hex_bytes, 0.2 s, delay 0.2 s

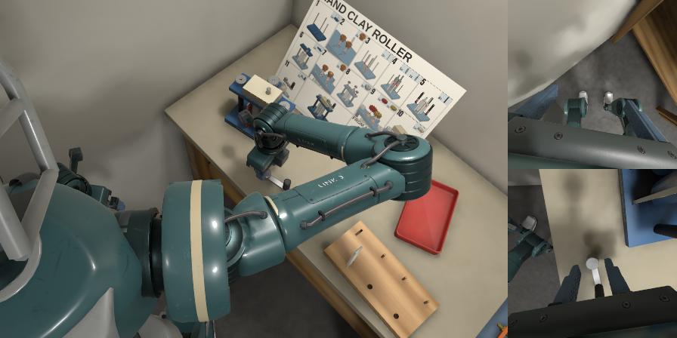R 59 936 472, 0 100 0, 59 0 81, 40. L -349 959 378, 2 99 17, 99 1 -13, 110. Base. Camera 981, 3 89 45, 100 -3 0

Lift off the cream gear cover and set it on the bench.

84E85D5BA7F8805801655800800800800800800000800800800
